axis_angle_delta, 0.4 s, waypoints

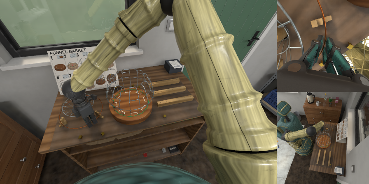R 510 185 897, -6 -4 -100, -82 -57 7, 11. Base. Head -9 44. Camera 131 -13 1459, 71 -11 -70, -16 -99 0

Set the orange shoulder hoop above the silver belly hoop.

position: 0.0 0.0 0.0; rotation: 0.46 -0.59 0.66 0.4; gripper: 0.0
base: 0.0 0.0 0.0
